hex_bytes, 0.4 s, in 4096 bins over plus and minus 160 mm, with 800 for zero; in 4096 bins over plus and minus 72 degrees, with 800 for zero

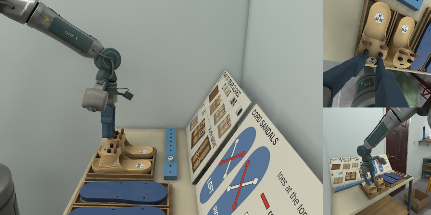R -181 420 910, -2 98 -22, -4 -22 -97, 28. Base. Camera 517, 0 34 94, 100 0 0

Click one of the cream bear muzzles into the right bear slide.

8048028058008017FB958800800800
